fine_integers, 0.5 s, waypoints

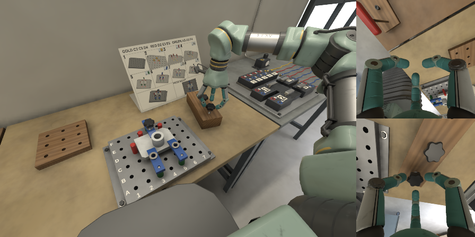R 493 -337 112, 0 -1 -100, -11 -99 1, 45, tips 0 -30 146, 27 15 147, -27 15 147. L 342 426 214, 0 0 -100, 98 19 0, 30, tips 0 23 133, 20 -12 132, -20 -12 132. Base. Head -22 43. Camera 101 -30 469, 68 -27 -68, -37 -93 0
49283,-33662,11188,31309,-1771,-43,4510,0,-3045,14609,2669,1490,14652,-2657,1526,14673,34167,42626,21409,19989,24206,48,3006,0,2337,13279,1967,-1156,13221,-1976,-1160,13230,0,0,0,-3823,7505

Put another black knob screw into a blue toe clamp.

49205,-33728,9615,31317,-1728,-39,3196,0,-2252,14650,1965,1121,14612,-1959,1156,14635,34174,42616,21411,19995,24215,62,3017,0,2330,13279,1933,-1144,13181,-1996,-1180,13244,6,-1,3,-3806,7505
